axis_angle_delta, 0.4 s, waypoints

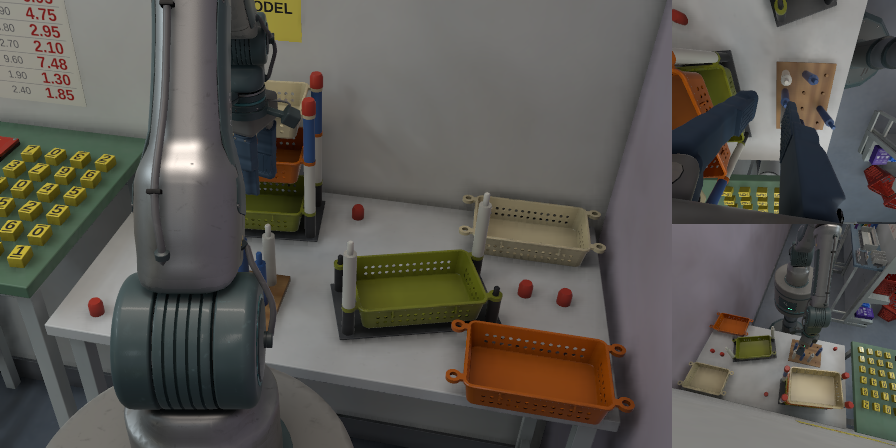R 493 237 212, 0 -1 -100, -100 0 0, 33. Base. Camera -328 -318 849, 73 35 -59, 45 -89 1

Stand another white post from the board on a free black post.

position: -3.4 6.8 -2.5; rotation: 0.10 -0.02 0.99 4.4
